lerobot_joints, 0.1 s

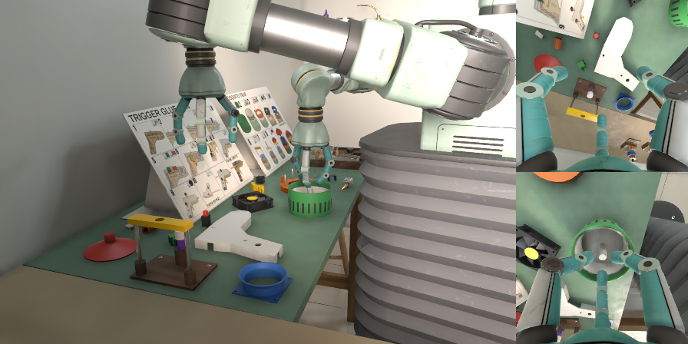R joints 85 23 -90 117 -132 111 73, 407 -57 83, 1 -2 -100, -97 26 -2, 29, tips 0 -23 146, 20 11 146, -19 11 146. L joints 110 38 -101 96 -110 110 -92, 514 205 220, 0 0 -100, -40 -92 0, 109, tips 0 63 147, 54 -31 147, -54 -31 147. Torso joints 278. Base. Camera -61 838 385, 55 -79 -27, -82 -57 -3
{"right_j1.pos": 85.3, "right_j2.pos": 23.1, "right_j3.pos": -90.4, "right_j4.pos": 116.6, "right_j5.pos": -131.7, "right_j6.pos": 110.9, "right_j7.pos": 72.7, "right_grip.pos": 21, "right_thumb_x.pos": 0.0, "right_thumb_y.pos": -22.9, "right_thumb_z.pos": 146.3, "right_index_x.pos": 19.6, "right_index_y.pos": 11.4, "right_index_z.pos": 146.3, "right_middle_x.pos": -19.3, "right_middle_y.pos": 11.3, "right_middle_z.pos": 146.1, "left_j1.pos": 109.7, "left_j2.pos": 38.1, "left_j3.pos": -100.7, "left_j4.pos": 96.0, "left_j5.pos": -110.4, "left_j6.pos": 109.6, "left_j7.pos": -92.5, "left_grip.pos": 77, "left_thumb_x.pos": 0.0, "left_thumb_y.pos": 62.9, "left_thumb_z.pos": 146.5, "left_index_x.pos": 54.3, "left_index_y.pos": -31.3, "left_index_z.pos": 146.8, "left_middle_x.pos": -54.3, "left_middle_y.pos": -31.3, "left_middle_z.pos": 146.8, "t1.pos": 278.2, "forward.pos": 0.0, "left.pos": 0.0, "turn_left.pos": 0.0}

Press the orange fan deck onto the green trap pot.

{"right_j1.pos": 87.7, "right_j2.pos": 25.2, "right_j3.pos": -89.6, "right_j4.pos": 115.8, "right_j5.pos": -129.3, "right_j6.pos": 111.5, "right_j7.pos": 69.3, "right_grip.pos": 49, "right_thumb_x.pos": 0.0, "right_thumb_y.pos": -46.4, "right_thumb_z.pos": 146.3, "right_index_x.pos": 40.0, "right_index_y.pos": 23.1, "right_index_z.pos": 146.3, "right_middle_x.pos": -40.6, "right_middle_y.pos": 23.0, "right_middle_z.pos": 146.1, "left_j1.pos": 109.7, "left_j2.pos": 38.1, "left_j3.pos": -100.7, "left_j4.pos": 96.0, "left_j5.pos": -110.4, "left_j6.pos": 109.6, "left_j7.pos": -92.5, "left_grip.pos": 77, "left_thumb_x.pos": 0.0, "left_thumb_y.pos": 63.1, "left_thumb_z.pos": 146.5, "left_index_x.pos": 54.7, "left_index_y.pos": -31.4, "left_index_z.pos": 146.8, "left_middle_x.pos": -54.7, "left_middle_y.pos": -31.4, "left_middle_z.pos": 146.8, "t1.pos": 278.2, "forward.pos": -0.1, "left.pos": -0.1, "turn_left.pos": 0.0}
